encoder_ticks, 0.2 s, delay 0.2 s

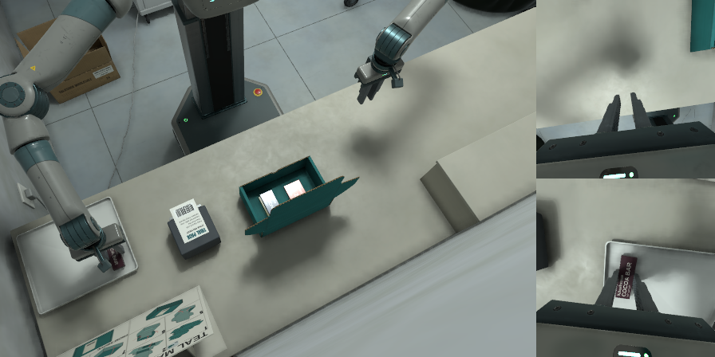R joints 69 64 -88 70 87 -71 7, 598 -606 867, 0 0 -100, -1 -100 0, 33. L joints 90 56 -101 122 85 -81 67, 502 283 996, 0 0 -100, 0 -100 0, 24. Torso joints 801. Base. Camera 982 -347 2084, -31 20 -93, 44 90 5
2834,2773,1047,2844,3038,1239,2130,33,3078,2684,901,3439,3010,1126,2808,24,801,0,0,2048

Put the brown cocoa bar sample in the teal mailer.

2865,2789,1056,2883,3033,1198,2152,0,3077,2684,901,3439,3010,1126,2808,24,801,0,0,2048
